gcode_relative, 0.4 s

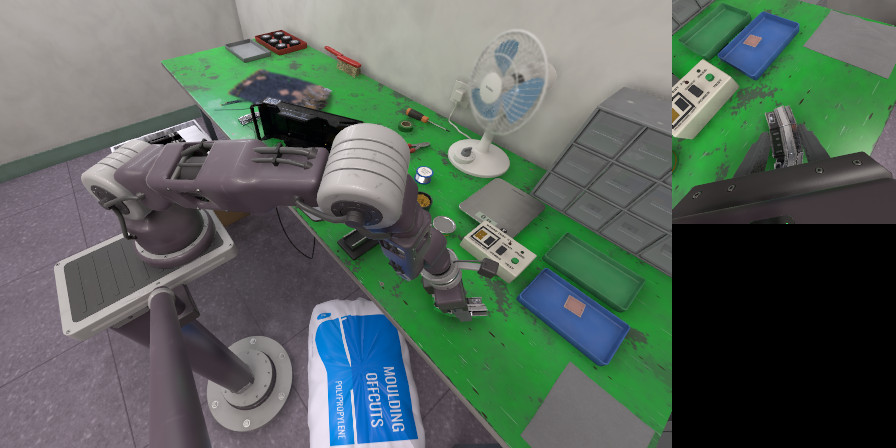R 529 -377 43, 39 -36 -85, -68 -73 0, 48. Camera 156 -400 631, 38 50 -78, 79 -61 0

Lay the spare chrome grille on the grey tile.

G91 G1 X-4.6 Y60.7 Z56.2 A-0.1 B-0.2 C1.2 S42.8
